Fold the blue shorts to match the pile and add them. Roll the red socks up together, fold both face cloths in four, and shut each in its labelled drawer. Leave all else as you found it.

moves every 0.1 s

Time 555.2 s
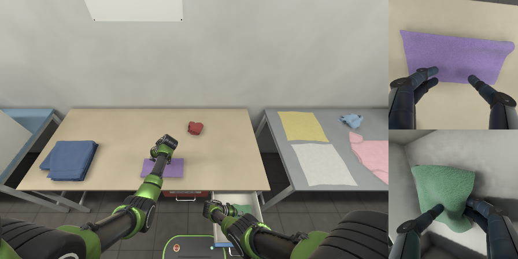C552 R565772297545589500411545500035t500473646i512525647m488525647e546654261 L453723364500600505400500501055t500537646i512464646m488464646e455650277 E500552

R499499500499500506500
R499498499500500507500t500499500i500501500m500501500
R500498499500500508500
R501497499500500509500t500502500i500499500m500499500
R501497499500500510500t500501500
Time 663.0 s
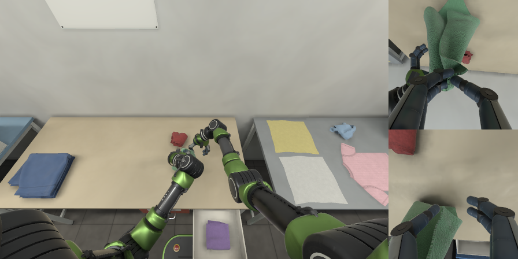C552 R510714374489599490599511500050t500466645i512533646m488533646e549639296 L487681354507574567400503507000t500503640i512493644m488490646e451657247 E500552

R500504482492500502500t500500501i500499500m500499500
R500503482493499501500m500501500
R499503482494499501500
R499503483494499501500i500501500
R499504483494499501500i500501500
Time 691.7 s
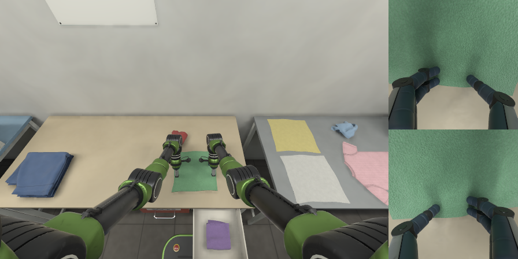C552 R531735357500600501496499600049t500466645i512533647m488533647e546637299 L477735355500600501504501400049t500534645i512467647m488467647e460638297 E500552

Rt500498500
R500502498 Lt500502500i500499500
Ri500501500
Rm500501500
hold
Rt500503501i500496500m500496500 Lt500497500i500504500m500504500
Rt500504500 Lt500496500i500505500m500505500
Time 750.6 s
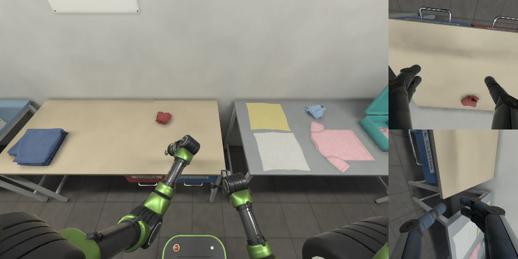C552 R544706331500571571500429571026t500478646i512521647m488521647e564654220 L480702365500594534400500500121t500569646i512432647m488432647e460653268 E500552

hold
hold
hold
R500499498
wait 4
R500501500 L500501499
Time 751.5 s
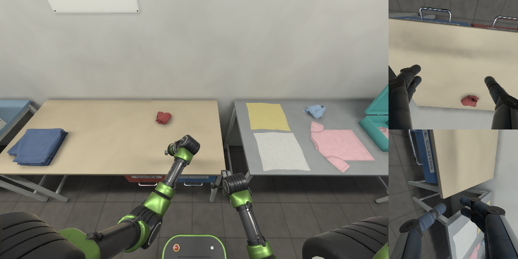C552 R544706331500571571500429571026t500478646i512521647m488521647e564654220 L480702365500594534400500500121t500569646i512432647m488432647e460653268 E500552

R500507500e499508501 L500507499e500507501
R500516499e500517501 L500516499e500516501
R499524499e500524501 L500524499e500524501
R499528499e500527500 L500528499e500527501
R499528499e500528501 L500527499e500527501
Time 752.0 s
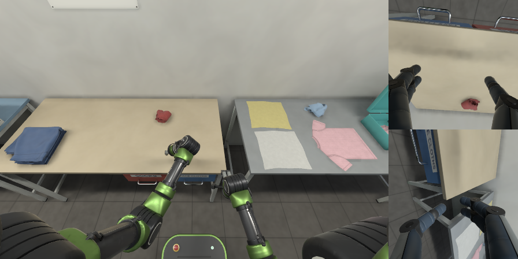C552 R544706331500571571500429571026t500478646i512521647m488521647e564654220 L480703365500594534400500500121t500569646i512432647m488432647e460653268 E500552

R500522499e500525500 L499522499e500524501
hold
L499505499
hold
hold
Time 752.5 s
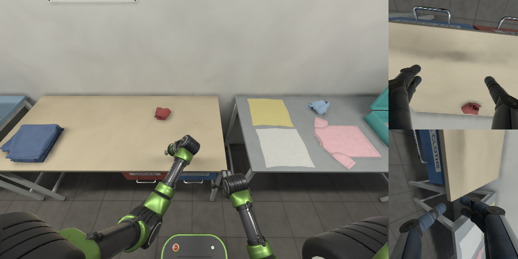C552 R544706331500571571500429571026t500478646i512521647m488521647e564654220 L480702365500594534400500500121t500569646i512432647m488432647e460653268 E500552

hold
B503501500
B509504500
B517507500
B525511499
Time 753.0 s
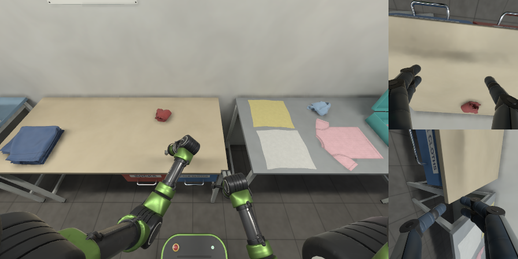C552 R544706332500570571500429570026t500478646i512521647m488521647e564654221 L480702366500594535400500500121t500569646i512432647m488432647e460653269 E500552

B533514499
B540517499
B546519500
B551521499
B555522499
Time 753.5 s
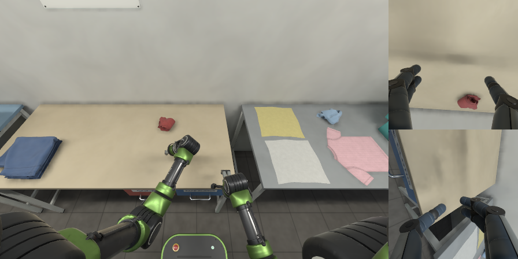C552 R544706332500571571500429571026t500478646i512521647m488521647e565654218 L480702366500594535400500500121t500569646i512432647m488432647e461653266 E500552

B558524499
B560525499
B561525499
B560525499
B559525499
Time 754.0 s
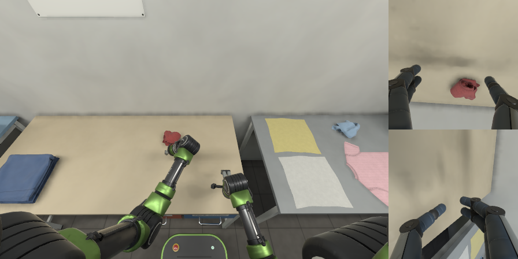C552 R544706331500571571500429571026t500478646i512521647m488521647e565654217 L480703365500594534400500500121t500569646i512432647m488432647e462653265 E500552

B556524499
B552522499
B547520499
L501498498500500500500 B542517499
B536514500
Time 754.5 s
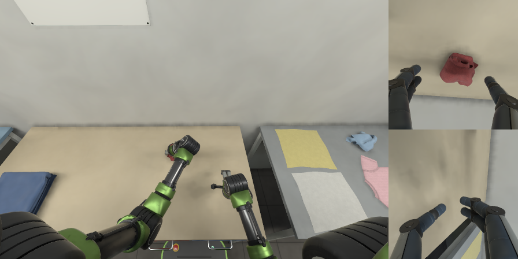C552 R544706331501571571500429571026t500478646i512521647m488521647e565654217 L480702365500594534400500500121t500569646i512432647m488432647e462653265 E500552

B529512500
B521509500
L500499498 B512505499
hold
hold
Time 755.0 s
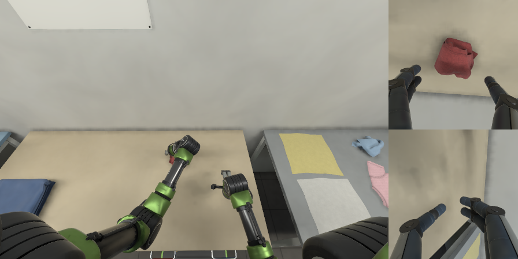C552 R544706330501571571500429571026t500478646i512521647m488521647e564654219 L480702365500594534400500500121t500569646i512432647m488432647e461653267 E500552

hold
hold
hold
hold
hold
